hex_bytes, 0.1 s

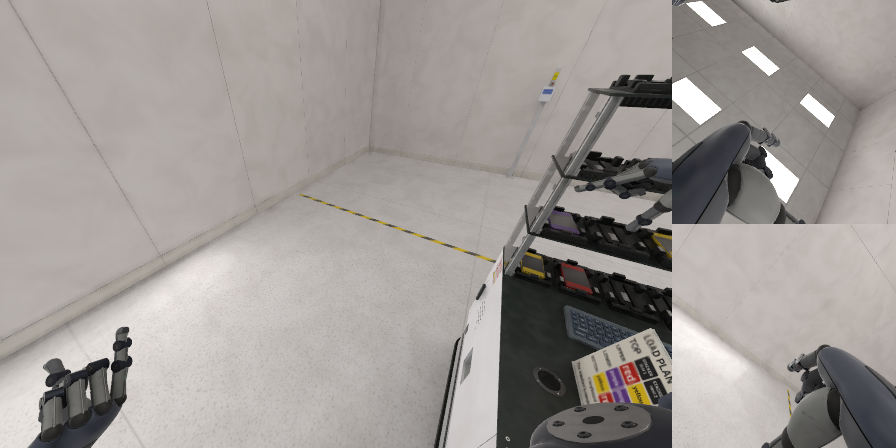R 548 225 393, -32 88 35, -72 -47 52, 71, tips 16 -12 123, 15 105 124, 7 43 74, -10 40 66, -21 39 60. L -352 329 160, -39 -55 74, -90 39 -18, 72, tips 15 12 123, 15 -106 123, 6 -44 74, -10 -41 66, -22 -39 59. Base. Head -20 34. Camera 680, 0 56 83, 100 0 0

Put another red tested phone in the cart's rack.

80080080080080080042A8008008008008008008008008008008008008008008008008008008008008004148008008008008008008008008008008008008008008007487FE83D800800
